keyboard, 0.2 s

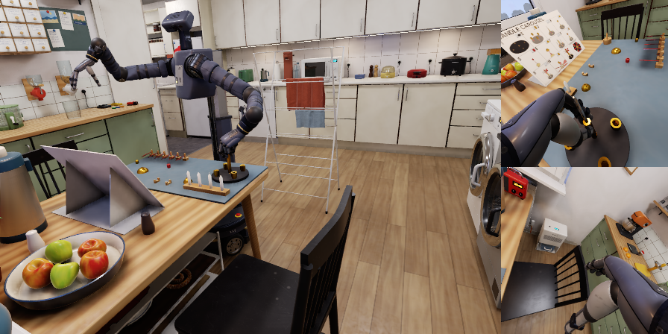R -873 83 1592, 0 100 0, -85 0 -53, 96, tips 15 -12 123, 21 106 124, 4 106 125, -13 107 122, -28 104 102. L -128 402 1242, -13 93 34, 93 0 36, 8, tips 14 -34 124, 24 -56 126, 6 -57 125, -10 -41 57, -22 -40 52. Base. Camera 1270, -3 35 93, 100 7 0

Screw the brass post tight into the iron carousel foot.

L> a1 w1 e24 x8 ring 0 -1 -1
